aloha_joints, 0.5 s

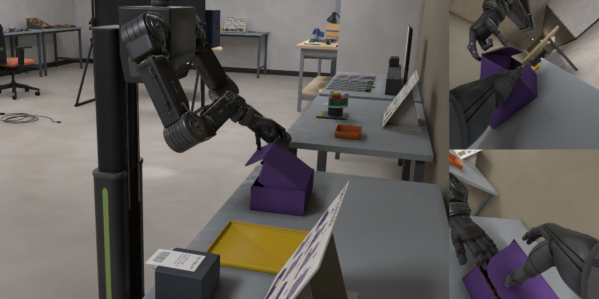R joints 29 19 -77 114 -16 -72 63, 414 70 987, 31 13 -94, 87 36 33, 72, tips 13 -4 105, 20 81 106, 5 81 106, -9 33 56, -18 32 50. L joints 18 33 -42 56 -54 68 62, 410 154 837, 4 -57 -82, -6 82 -57, 26, tips 47 -87 63, 23 -122 79, 4 -129 85, -15 -123 80, -33 -103 72. Torso joints 889. Base. Camera 672 -1698 1458, -22 94 -27, 97 24 2
[0.318, 0.568, -0.724, 0.979, -0.941, 1.183, 1.074, 0.32, 0.047, -0.087, 0.063, 0.023, -0.122, 0.079, 0.004, -0.129, 0.085, -0.015, -0.123, 0.080, -0.033, -0.103, 0.072, 0.512, 0.338, -1.339, 1.994, -0.276, -1.253, 1.108, 0.89, 0.013, -0.004, 0.105, 0.020, 0.081, 0.106, 0.005, 0.081, 0.106, -0.009, 0.033, 0.056, -0.018, 0.032, 0.050, 0.889, 0.000, 0.000, 0.000]

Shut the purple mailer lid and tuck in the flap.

[0.302, 0.588, -0.730, 1.023, -0.952, 1.157, 1.098, 0.27, 0.046, -0.087, 0.063, 0.024, -0.116, 0.086, 0.003, -0.126, 0.088, -0.015, -0.116, 0.087, -0.034, -0.104, 0.071, 0.513, 0.338, -1.337, 1.999, -0.275, -1.256, 1.105, 0.87, 0.011, -0.001, 0.104, 0.019, 0.081, 0.105, 0.005, 0.081, 0.106, -0.009, 0.033, 0.056, -0.018, 0.032, 0.050, 0.889, 0.000, 0.000, 0.000]
